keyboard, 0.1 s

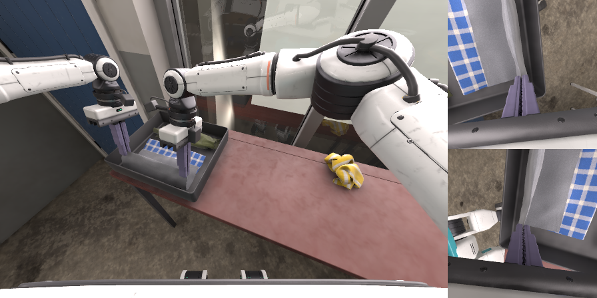R -124 400 255, -11 95 -29, 34 31 89, 2. L -349 400 342, -11 95 -29, -34 -31 -89, 2. Base. Head 0 49. Camera 1280, 0 75 66, 100 0 0

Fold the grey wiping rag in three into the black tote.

R> d2 f4 w6 k1 j1 x2 L> d2 f5 w7 k1 x2
